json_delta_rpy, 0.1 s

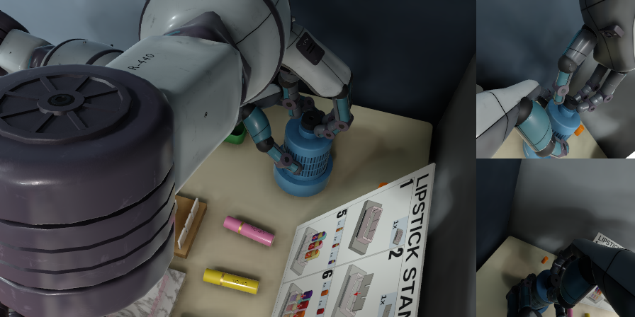R 747 0 166, 0 -1 -100, 79 -62 0, 30, tips 22 33 153, 34 84 155, 9 82 154. L 746 1 90, 69 -50 -52, -60 -80 -1, 73, tips 22 -10 153, 34 -104 155, 9 -104 155. Base. Camera 565 -497 785, 8 57 -82, 99 -13 0

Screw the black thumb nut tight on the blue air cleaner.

{"right": {"position": {"x": -0.1, "y": -0.6, "z": -0.2}, "rotation": {"roll": 0.3, "pitch": 0.1, "yaw": 11.4}, "grip": 0.30}, "left": {"grip": 0.49}}
